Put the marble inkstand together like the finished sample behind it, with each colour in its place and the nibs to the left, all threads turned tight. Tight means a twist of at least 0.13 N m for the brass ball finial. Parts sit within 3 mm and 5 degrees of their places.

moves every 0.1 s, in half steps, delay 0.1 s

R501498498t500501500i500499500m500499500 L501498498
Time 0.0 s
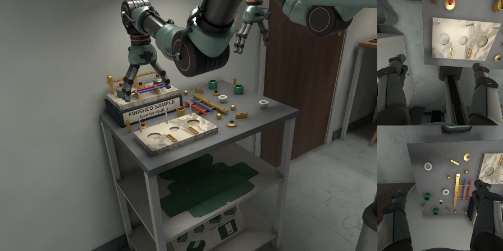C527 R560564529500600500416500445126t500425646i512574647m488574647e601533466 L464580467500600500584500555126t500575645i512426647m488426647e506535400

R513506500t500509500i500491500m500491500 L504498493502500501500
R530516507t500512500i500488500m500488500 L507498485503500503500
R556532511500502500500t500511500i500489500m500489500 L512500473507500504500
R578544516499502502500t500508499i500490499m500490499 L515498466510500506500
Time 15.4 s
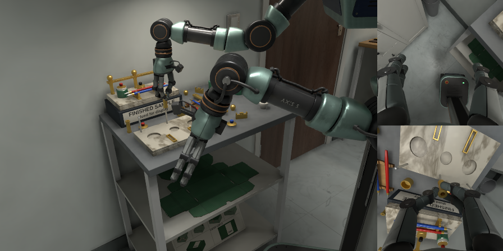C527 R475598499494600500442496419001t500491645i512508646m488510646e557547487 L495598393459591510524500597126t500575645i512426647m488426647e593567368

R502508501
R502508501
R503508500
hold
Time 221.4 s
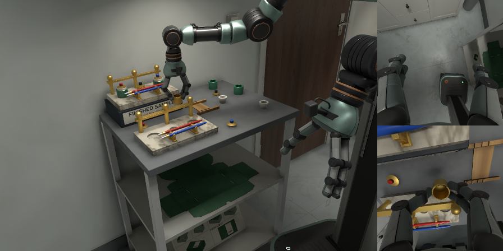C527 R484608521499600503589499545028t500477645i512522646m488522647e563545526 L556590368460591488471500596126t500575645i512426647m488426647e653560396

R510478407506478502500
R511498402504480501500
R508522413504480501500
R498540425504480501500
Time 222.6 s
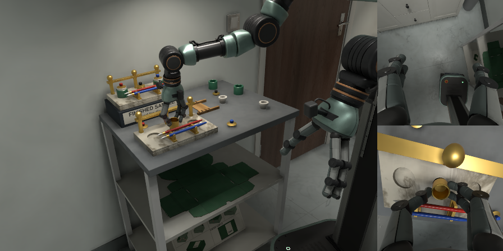C527 R481617486495599511568495573028t500477645i512522646m488522647e561545499 L556590368460591488471500596126t500575645i512426647m488426647e653560396

hold
R503504500
R503510500498500499500
R503508500
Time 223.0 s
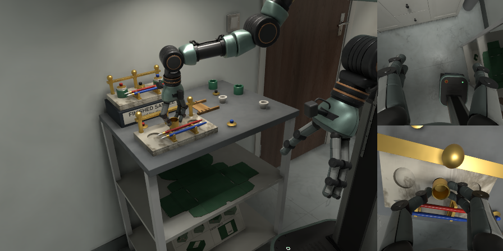C527 R481618486494599511568496573028t500477645i512522646m488522647e561545499 L556590368460591488471500596126t500575645i512426647m488426647e653560396

R502502501
R503500497
R504502498497500497500
R502506501488500493500
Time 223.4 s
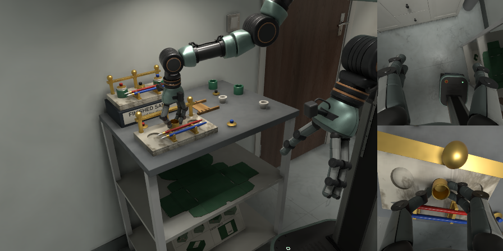C527 R481619486495599510568496573028t500477645i512522646m488522647e560545499 L556590368460591488471500596126t500575645i512426647m488426647e653560396

R498508509481500489500
R498506509485500490500
hold
hold
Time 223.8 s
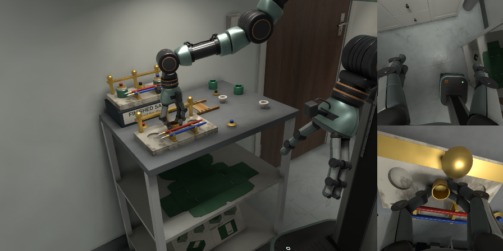C527 R481621487501600501568498573028t500477645i512522646m488522647e556541502 L556590368460591488471500596126t500575645i512426647m488426647e653560396

hold
hold
hold
Rt500507498i500495498m500494498
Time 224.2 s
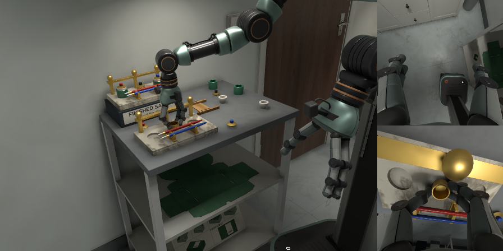C527 R481621487502600501568498573028t500477645i512522646m488522647e555541502 L556590368460591488471500596126t500575645i512426647m488426647e653560396

Rt500501500i500499500m500499500
R503498500t500498500i500502500m500502500
Rt500497500i500503500m500503500
Rt500496500i500504500m500504500
Rt500496500i500504500m500505500
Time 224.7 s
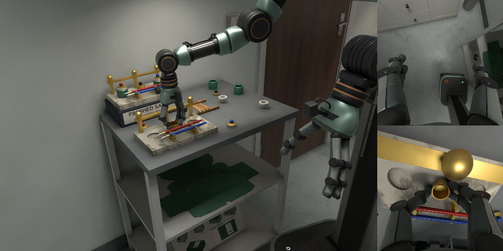C527 R481621487502600501568498573033t500474646i512524647m488524647e555541502 L556590368460591488471500596126t500575645i512426647m488426647e653560396

hold
hold
hold
hold
R504486501
